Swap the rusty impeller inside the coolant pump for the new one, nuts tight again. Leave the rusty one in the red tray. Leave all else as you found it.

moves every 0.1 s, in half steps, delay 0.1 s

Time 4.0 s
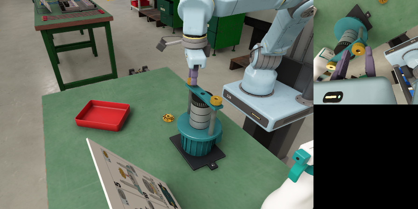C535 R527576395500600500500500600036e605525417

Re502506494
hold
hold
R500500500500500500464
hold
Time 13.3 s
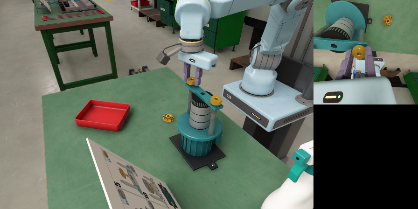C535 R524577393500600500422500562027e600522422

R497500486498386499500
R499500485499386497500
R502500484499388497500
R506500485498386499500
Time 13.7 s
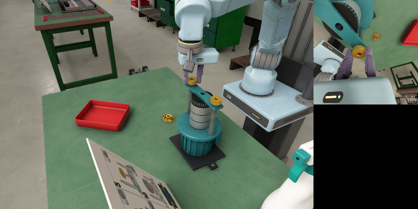C535 R523577390500600500402500481027e595519428

R508500486498388499500
R511500489499388497500
R513500490499386497500
R514500492498386499500
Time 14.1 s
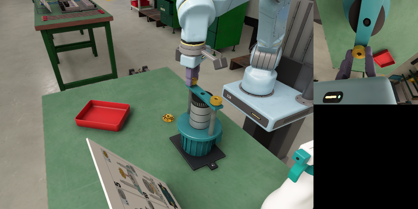C535 R525577388500600500449500414027e592517434

R514500497500386500500e497492518
R515500499500388500500e497490518
R515500501498388499500e496488522
R513500505498388499500
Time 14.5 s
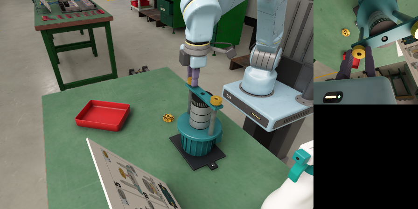C535 R528577388500600500532500405027e590515438

R512500507498392499500
R510500508498392499500
R507500509499390497500
R505500510499392497500
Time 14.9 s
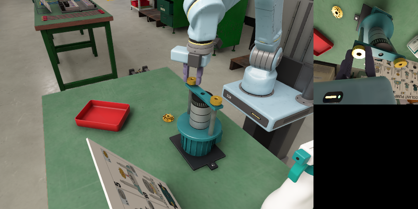C535 R530577389500600500591500459027e589513443

R503500510498396499500
R500500511498396499500
R498500510499396497500
R496500509499396497500
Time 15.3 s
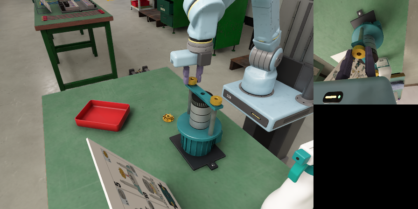C535 R530577392500600500594500535027e587512449

R493500508499396497500
R492500505499398497500
R490500503499396497500
R491500501499398497500
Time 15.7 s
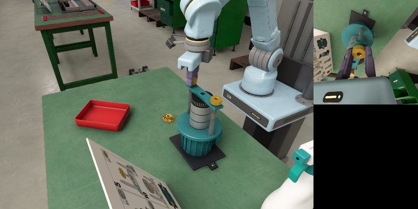C535 R528577394500600500542500591027e583512453

R492500499498408499500
R493500497500424500510
R496500499500456500508
R500500500498490499500
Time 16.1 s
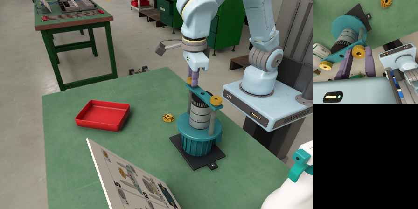C535 R526577394499600501482499598033e579513455

R504500501498528499500
R507500503501562498500
R513500501500584500500
R513502499500598500500
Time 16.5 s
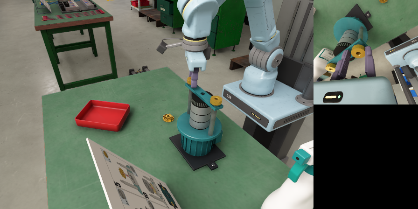C535 R527577395500600500509500600036e580513455

R515500495502604501500e526494482
R512500492502604501500e523498479
R511500489500604500500e521498480
R506500490500604500500
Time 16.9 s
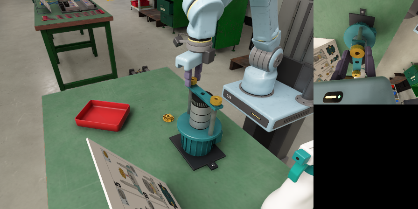C535 R530577393500600500576500565036e585511452

R505500487502604501500
R504500484502602501500
R499500485500604500500
R495502485500608500500
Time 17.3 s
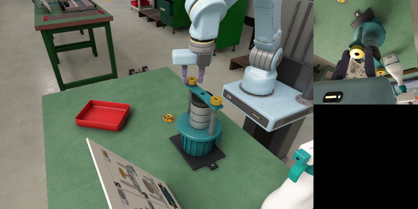C535 R531577390500600500600500493036e588512447

R492502486502606501500
R492500486502608501500
R490500487500610500500
R487500491500610500500
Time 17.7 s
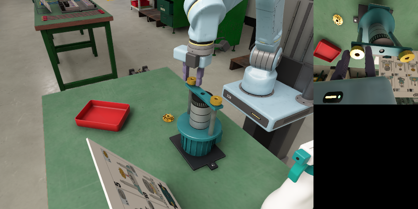C535 R530577387500600500564500423036e590513442

R484500496502612501500
R484500498500614500500
R483500500500616500500
R483500504501614498500
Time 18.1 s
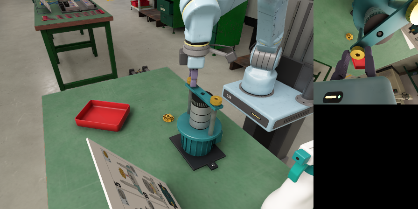C535 R526577386500600500484500401036e590516437

R486500508501612498500
R487502512502614501500e514510475
R491500513502616501500e516510474
R494500515500614500500e518508477
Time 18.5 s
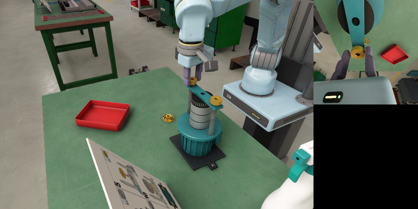C535 R523577388500600500415500447036e592518431

R495500518500612500500
R500500517500614500500
R502502516502614501500
R507500516502612501500
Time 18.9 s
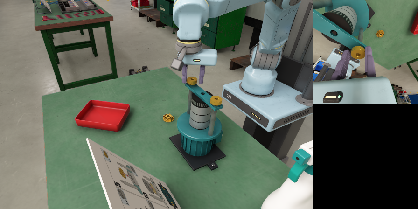C535 R523577392500600500404500529036e596520426

R510500513500614500500
R513500509500614500500
R514500508502610501500
R513500505502596501500
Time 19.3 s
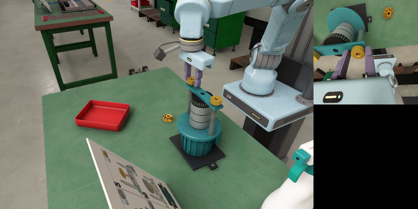C535 R525577394500600500459500591036e601523421

R510500502500578500464e523530464
R505500498500546500500e513526471
R503502493
hold
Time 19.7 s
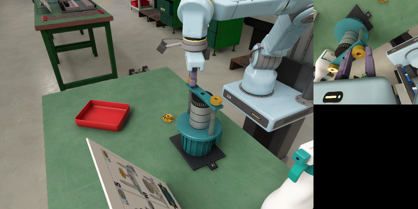C535 R527577394500600500505500600029e606528413

hold
R496500499500468500500
R492500499500434500500
R489500496500408500500
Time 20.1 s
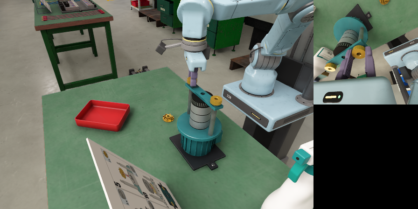C535 R526577394500600500489500599028e605528414

R488500493498394499500
R489500489498388499500
R492500488498386499500
R493500484498386499500
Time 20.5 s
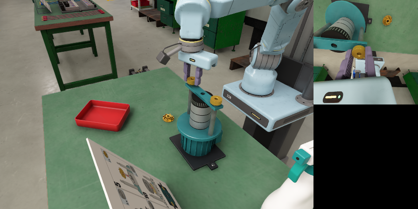C535 R524577393500600500422500563028e600522422

R496500483498386499500
R500500483498386499500
R502498484498386499500
R506498483499386497500
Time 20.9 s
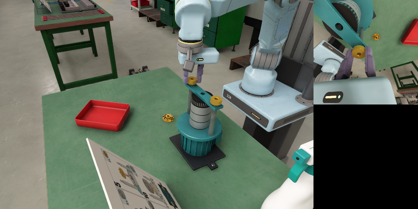C535 R523577390499600500402499482028e595519428

R508498484499386497500
R511498487499386497500
R513498488499386497500
R516498491499386497500
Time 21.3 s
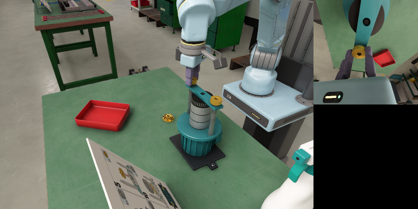C535 R525577388499600500449500414028e592517433

R517498494499386497500e497490518
R516498498498386499500
R517498500498386499500
R516498504501388498500
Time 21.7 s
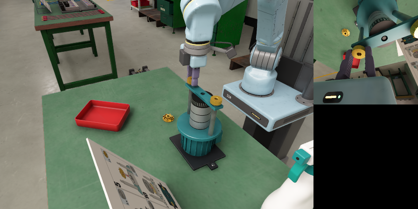C535 R528577388500600500531500405028e591515438

R513498505498392499500
R512498507498392499500
R509498510499392497500
R507498509499392497500
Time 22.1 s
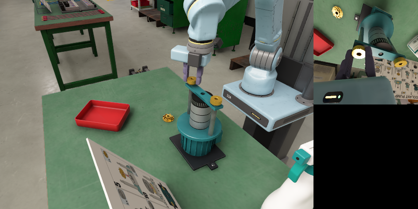C535 R530577389499600500591501458028e589513443

R505498510498394499500
R503498510498396499500
R498498510499398497500
R496498509499396497500
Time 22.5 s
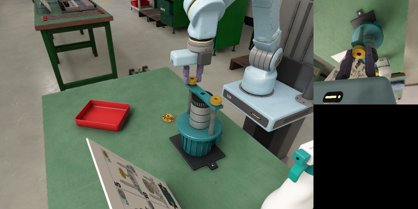C535 R530577392499600500594500535028e587512449

R495498509498396499500
R493500506498398499500
R492500503500396500500
R489500502501398498500
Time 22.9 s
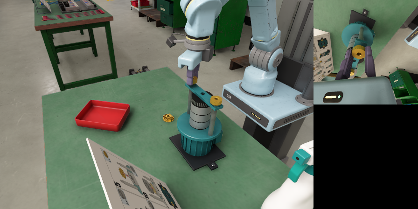C535 R528576394500600500543500590028e583512453

R491500501499410497500e485508505
R492500499498426499500
R497498497500456500500
R499496497500484500500
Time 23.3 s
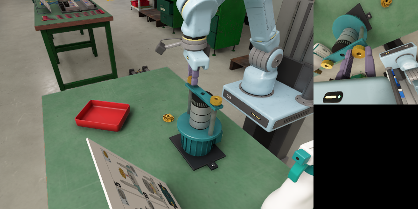C535 R526576394500600500482500598028e580513454

hold
hold
hold
R503484499
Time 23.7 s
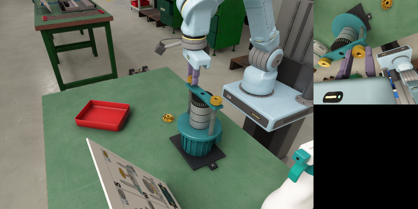C535 R526576394500600500479500598028e580513454

R508472495500510500500
R531470482500534500500
R552478471500558500500
R566488463500570500500
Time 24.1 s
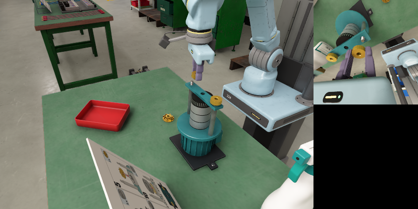C535 R530571391500600500496500600028e582512454

R570494463500578500500
R572498459500580500500
R573500460502580501500
R572502459502580501500
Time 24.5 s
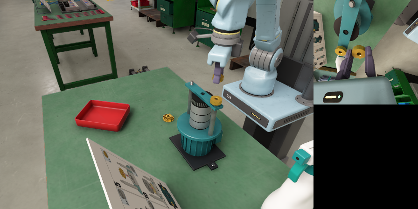C535 R546570383500600500552500586028e591509450

R570504458500582500500
R565510459500586500500
R553520458500586500500
R544528459500586500500
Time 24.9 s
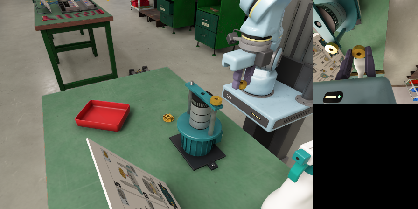C535 R560571374500600500592500539028e598509446

R530538460500586500500
R522548459500590500500
R508562458502594501500
R494574459502596501500
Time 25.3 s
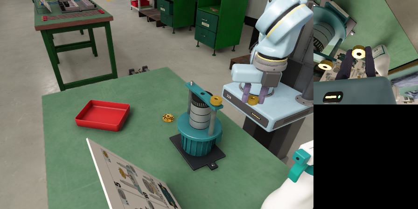C535 R566581365500600500597500475028e601511438

R485582460500596500500
R479586460500596500500e499544435
R477590459500598500500
R478592457500598500500
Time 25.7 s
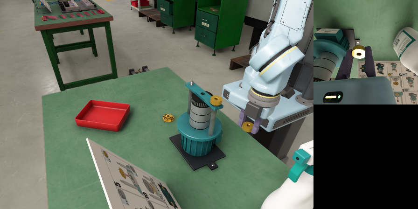C535 R563599356500600500556500417028e600520425

R478592464499590502500
R483596468499578502500
R487594478500558500500
R492590486500532500500
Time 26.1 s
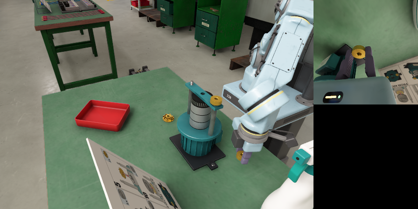C535 R559620348500600500496500400028e600532411

R497570497500514500500
R500544500
R500520500
R500508500
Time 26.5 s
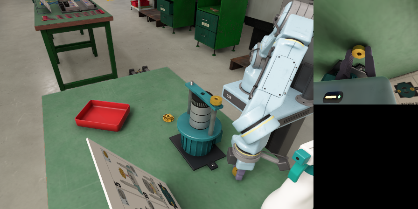C535 R558632347500600500486500401028e599541405

hold
hold
R500508500500500500510
R500508500500500500507
hold
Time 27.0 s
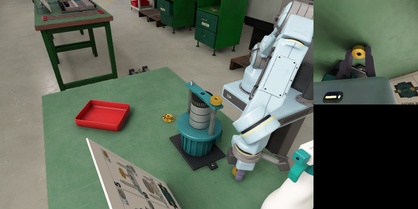C535 R558633347500600500486500401032e599541405

hold
hold
hold
R501482498
R499462497500502500500
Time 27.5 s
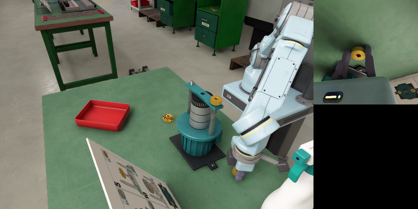C535 R558633347500600500486500401035e599541405

R500432504500514500500
R501410513500532500500
R504398529500558500500
R505402543500580500500
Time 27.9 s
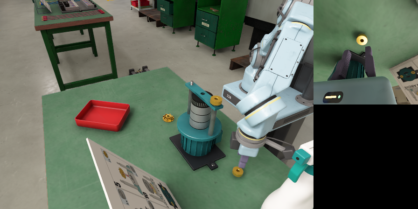C535 R558617349500600500469500405035e601535409

R507408550500594500500
R506412552503598499500
R506414552503600499500
R505412553502602501500
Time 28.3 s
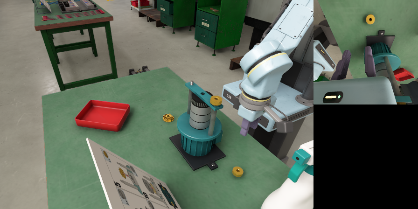C535 R560597360500600500415500448035e610524417

R504414551500602500500
R499418547500602500500
R489428539502602501500
R478438528502600501500e516502498
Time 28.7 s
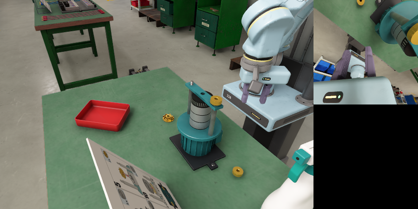C535 R560578371500600499402500522035e618516425

R460452515502600501500e500518477
R445464504500602500500
R426482491500600500500
R422498481500592500500
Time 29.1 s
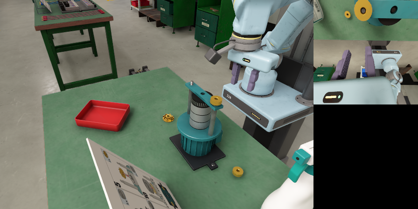C535 R551569373500600500444501583035e618519422

R435516479502568501500
R459526489500540500500e472542461
R481518495500518500500
R494508498500506500500
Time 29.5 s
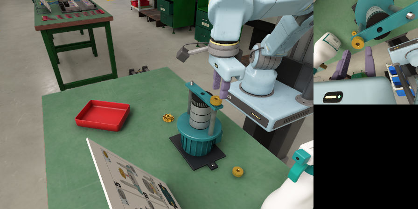C535 R539572370501600500486500599035e609529412

hold
hold
R498514499e507512488
R498528499e511522478
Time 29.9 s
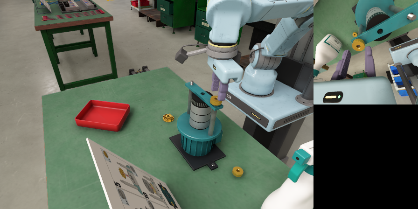C535 R539572370500600500487500599035e608530411

R500530496e510520480
R500522494e506512490
hold
R501504498
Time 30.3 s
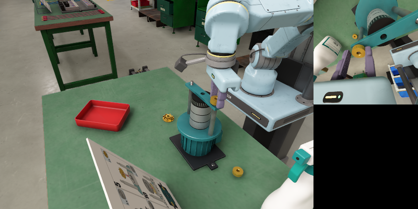C535 R538578369500600500487500599035e610534407

hold
R501500498500500500465
hold
hold
hold
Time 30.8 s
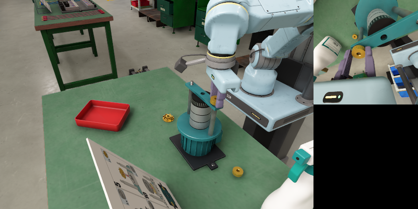C535 R538578369500600500487500599029e610534407

hold
hold
hold
hold
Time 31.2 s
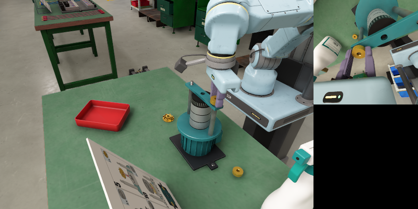C535 R538578369500600500487500599028e610534407

R496500499500468500500
R493500497500436500500
R490500494500410500500
R491500490498394499500
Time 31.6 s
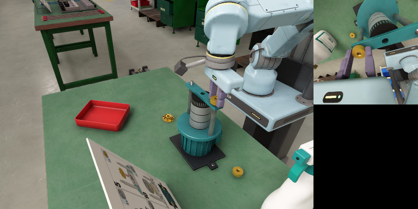C535 R538578369500600500465500593028e608533409

R492500488498390499500
R494500487498386499500
R498500484498386499500
R499500485498386499500
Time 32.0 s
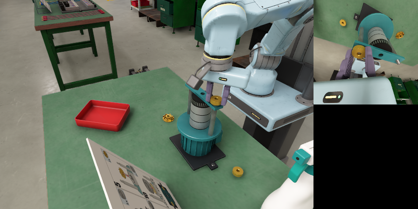C535 R536578367500600501407499538028e602529414

R504500484499384497500
R506500485499386497500
R509500487499386497500
R511500487499388497500
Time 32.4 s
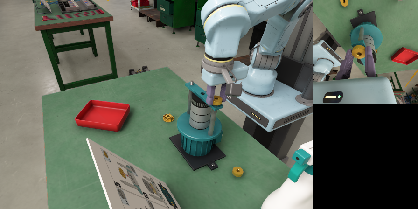C535 R536578364499600500411499455028e597527418

R514500491499388497500
R516500493499386497500
R517500496501386498500e492492514
R516500498501388498500e495492513
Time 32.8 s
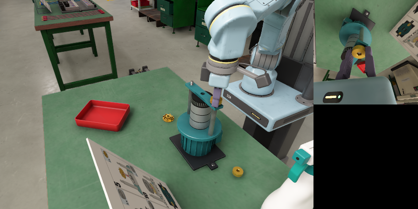C535 R538578362499600500475500403028e594525422

R516500502501386498500e493488519
R516500504501386498500e491488522
R514500508499386497500e491488524
R512500509499386497500
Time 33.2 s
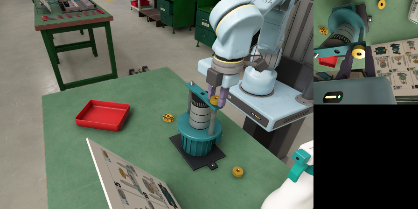C535 R541578363500600500556500417028e592522426

R509500510498386499500
R506500511499390497500
R505500510499392497500
R502500511499390497500
